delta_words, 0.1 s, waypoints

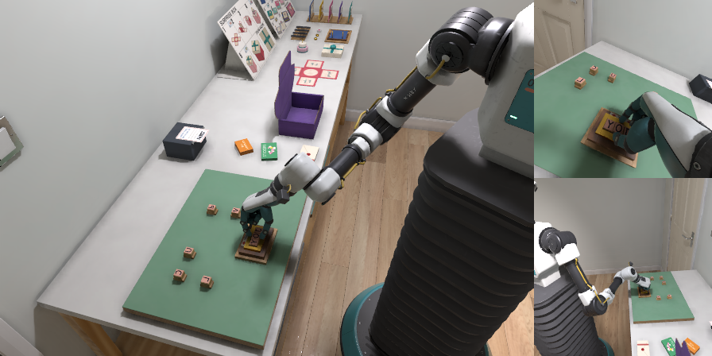R -65 777 616, -9 95 -31, -96 0 27, 11, tips 16 28 124, 16 64 126, 6 43 75, -10 40 66, -21 39 60. Base. Camera 847, -3 68 73, 100 4 0

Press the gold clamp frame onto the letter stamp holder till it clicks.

R left 2 down 2 near 1 tipaway 0 open 1t500500500i499502500m500500500r500500500l500500499 B500500500
